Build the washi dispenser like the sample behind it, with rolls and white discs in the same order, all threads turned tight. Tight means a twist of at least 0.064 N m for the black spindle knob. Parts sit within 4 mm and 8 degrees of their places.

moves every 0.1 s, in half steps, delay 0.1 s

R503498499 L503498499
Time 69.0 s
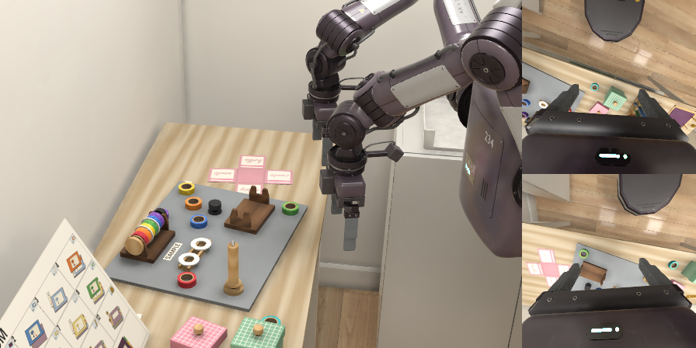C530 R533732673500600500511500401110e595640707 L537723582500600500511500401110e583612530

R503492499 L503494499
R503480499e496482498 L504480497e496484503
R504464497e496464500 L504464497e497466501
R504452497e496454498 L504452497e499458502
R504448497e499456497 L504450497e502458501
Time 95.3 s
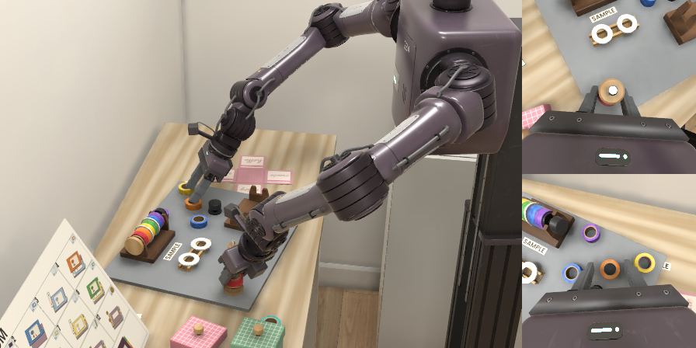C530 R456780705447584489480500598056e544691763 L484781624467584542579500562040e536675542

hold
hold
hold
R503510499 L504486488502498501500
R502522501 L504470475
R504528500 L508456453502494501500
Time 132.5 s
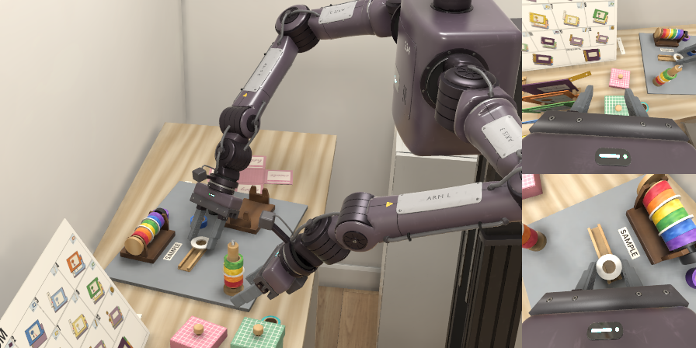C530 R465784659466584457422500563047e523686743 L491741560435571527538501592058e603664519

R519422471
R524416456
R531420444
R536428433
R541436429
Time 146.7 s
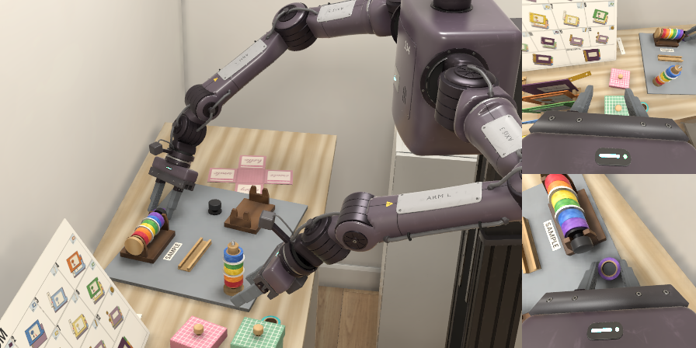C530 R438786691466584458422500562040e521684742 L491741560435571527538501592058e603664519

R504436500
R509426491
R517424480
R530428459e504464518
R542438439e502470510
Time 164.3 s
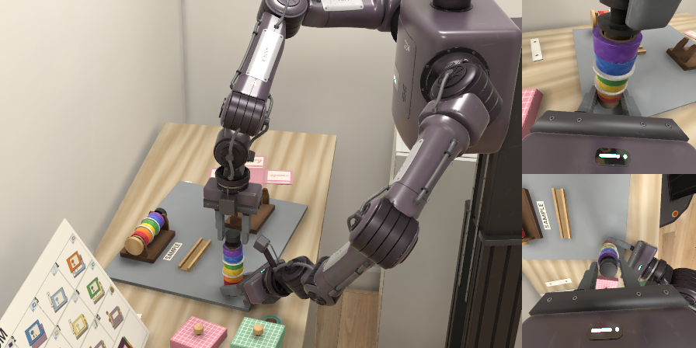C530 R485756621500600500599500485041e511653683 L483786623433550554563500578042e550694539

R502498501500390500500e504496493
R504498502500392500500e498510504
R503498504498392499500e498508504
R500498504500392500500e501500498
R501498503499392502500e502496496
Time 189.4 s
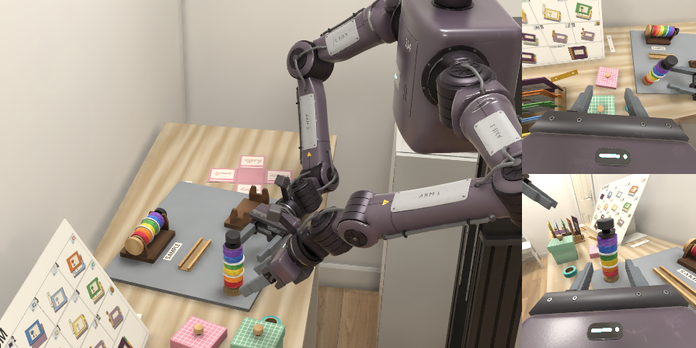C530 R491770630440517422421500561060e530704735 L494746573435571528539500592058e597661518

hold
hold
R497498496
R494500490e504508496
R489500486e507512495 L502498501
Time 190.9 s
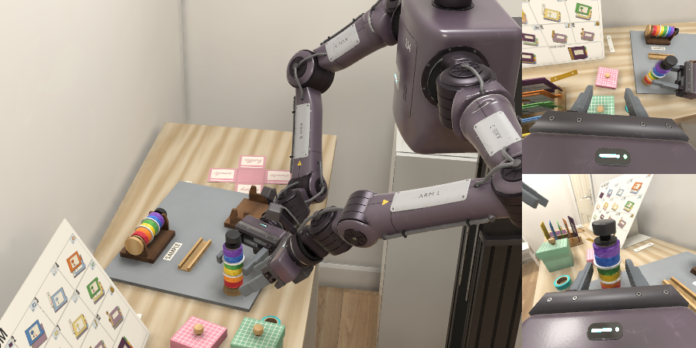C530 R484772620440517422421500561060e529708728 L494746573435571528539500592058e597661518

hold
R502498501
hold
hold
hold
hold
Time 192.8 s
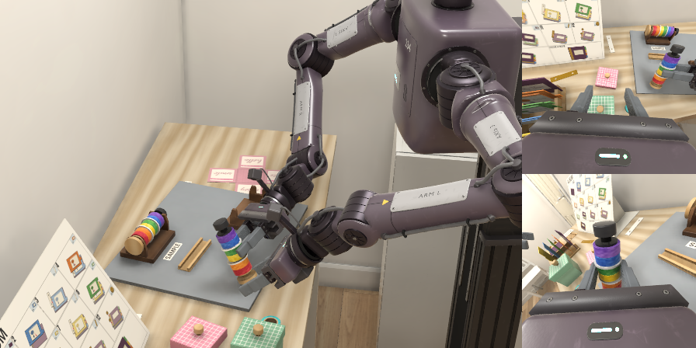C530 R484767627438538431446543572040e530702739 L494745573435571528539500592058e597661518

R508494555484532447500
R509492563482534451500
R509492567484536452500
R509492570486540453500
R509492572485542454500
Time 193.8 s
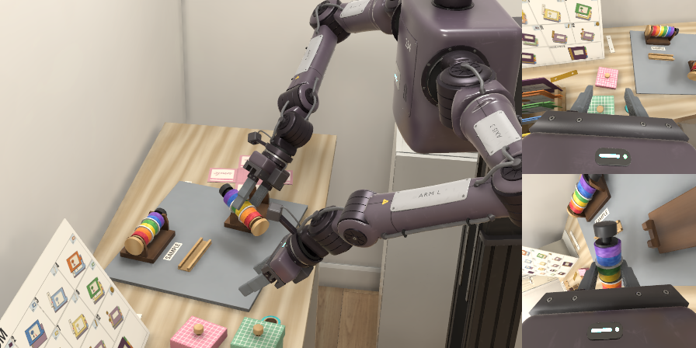C530 R488764663446574460554567552040e544689763 L494745573435571528539500592058e597661518

R511494571490554466500
R510496568491556469500
R509498563490556470500
R510498555492556471500
R510498552495558475500
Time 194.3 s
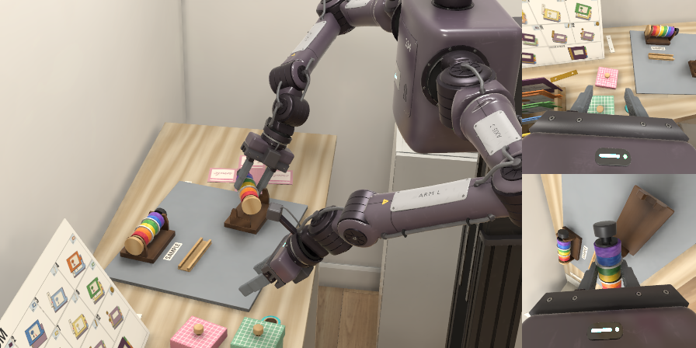C530 R491763682455587478588548509040e548685768 L494745573435571528539500592058e597661518

R507500544496558478500e475502483
R507504535497556480500
R505512525498542486500
R503520515499524493500
R505522507499512497500
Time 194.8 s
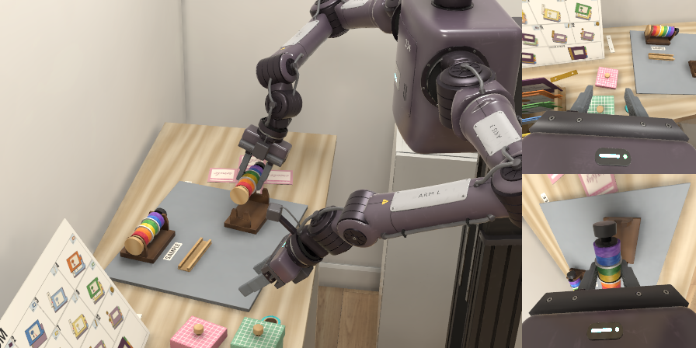C530 R492765692465593495588531465040e544686764 L494746573435571528539500592058e597661518

R504516502
R502508501500500500500
hold
hold
hold
hold
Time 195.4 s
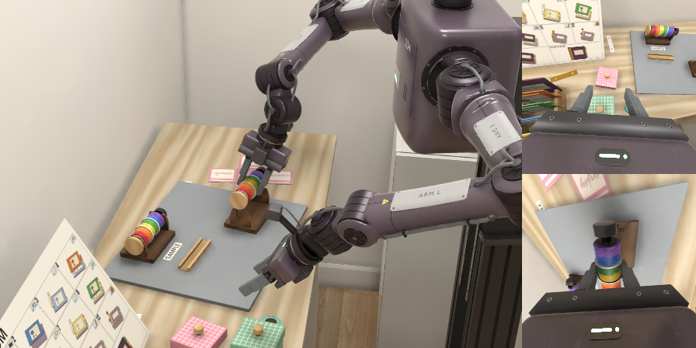C530 R493768692465594496588531463040e544687764 L494745573435571528539500592058e597661518

hold
R503498499
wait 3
R502504501
R503510504
R503516504
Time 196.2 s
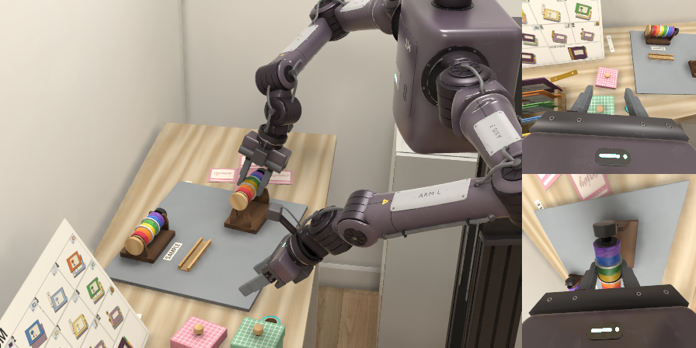C530 R493769692465594496588531463040e544688764 L494745573435571528539500592058e597661518

R503522504503500499500
R504526502
R504528502500500500500
R501526503
R501524503
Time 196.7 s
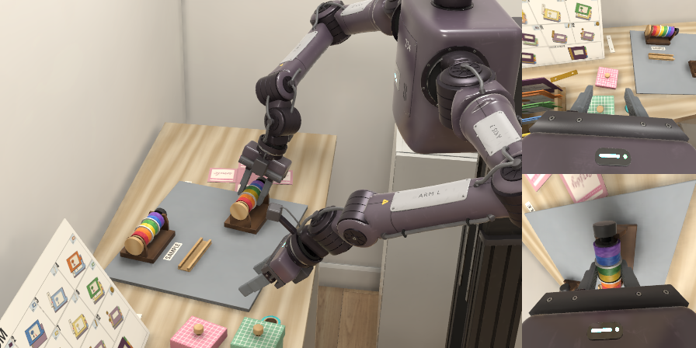C530 R493776692466594497588531463040e545690763 L494746573435571528539500592058e597661518

R502518501
R504510502
R504504500
hold
R502498501
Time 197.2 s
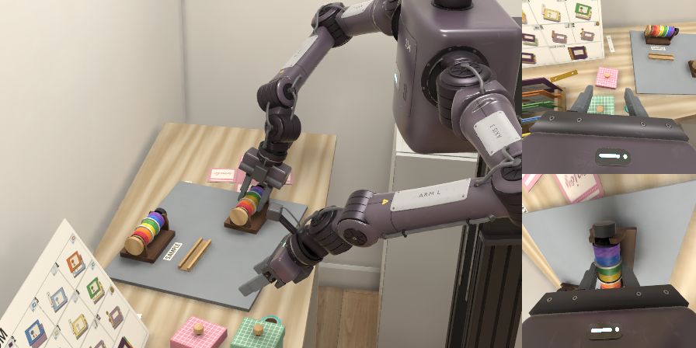C530 R493780692465594497588531463040e545691763 L494745573435571528539500592058e597661518

hold
hold
hold
R502500501500500500516
hold
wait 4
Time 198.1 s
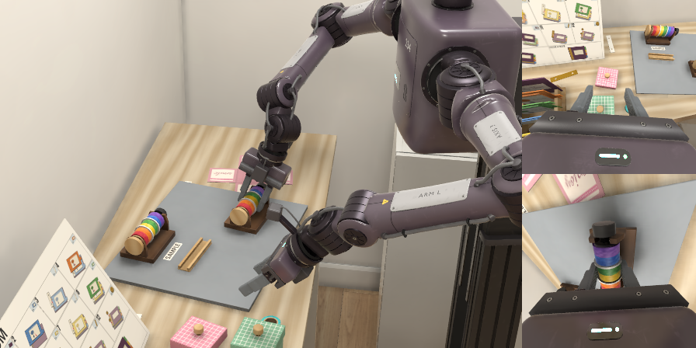C530 R493780692466594497588531463040e545691763 L494745573435571528539500592058e597661518

hold
hold
hold
hold
R502494501
R506484501
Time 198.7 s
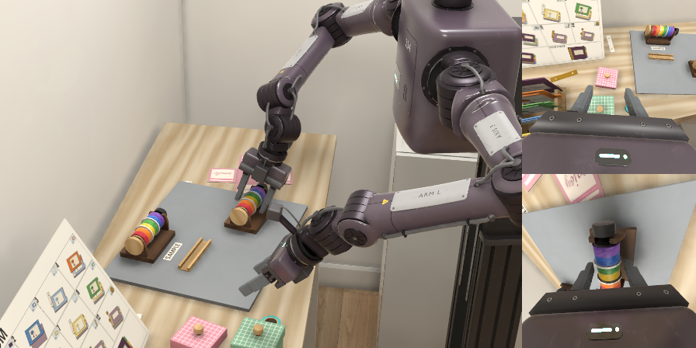C530 R493780692466594497588531463056e545691763 L494745573435571528539500592058e597661518

R513470502
R518458505
R524446506
R530440502
R537434503e497474510
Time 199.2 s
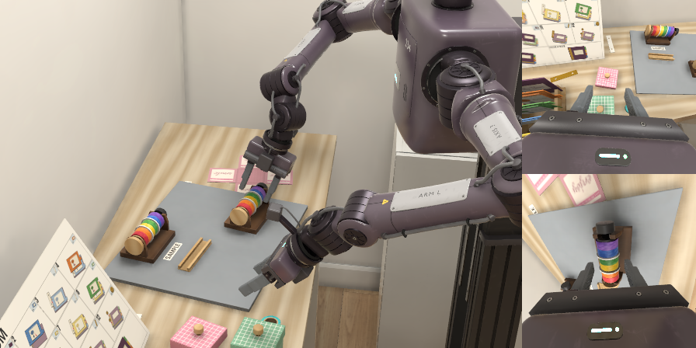C530 R496771693465594496588531463056e546688765 L494745573435571528539500592058e597661518

R545430505e497470510
R543438504
R532454503
R519474503e493486501
R508490502e493490501
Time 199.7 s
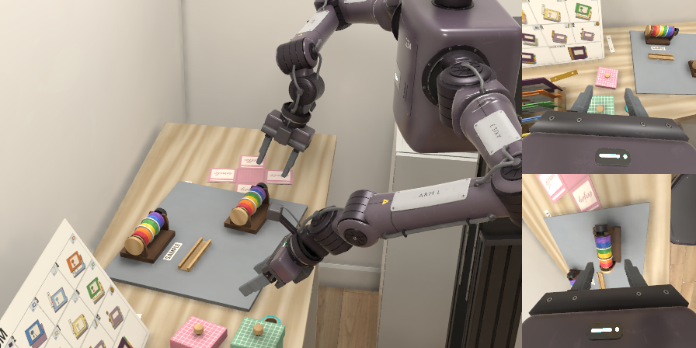C530 R506754693465594496588531463056e546682767 L494745573435571528539500592058e597661518

hold
hold
hold
hold
hold
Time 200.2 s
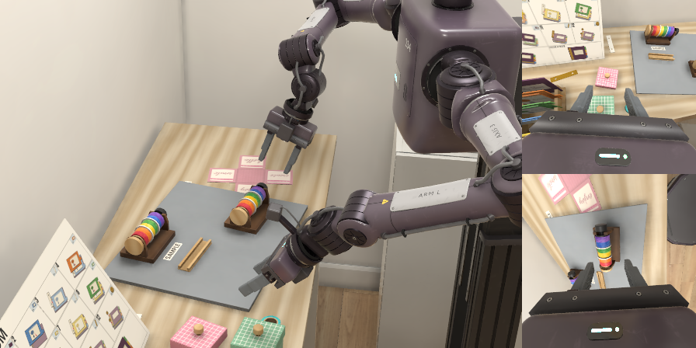C530 R507753693466594497588531463056e546681768 L494745573435571528539500592058e597661518

hold
hold
hold
hold
hold
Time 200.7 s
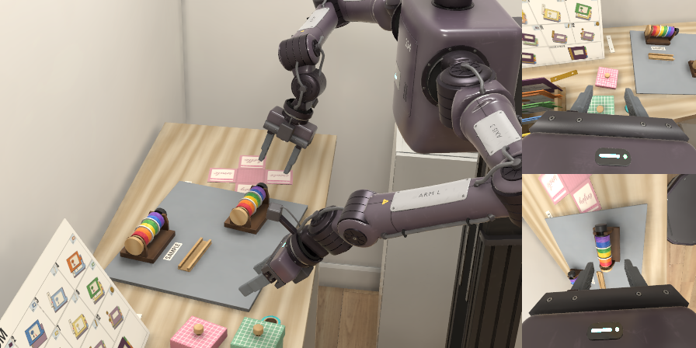C530 R507753693466594497588531463056e546681768 L494745573435571528539500592058e597661518

done
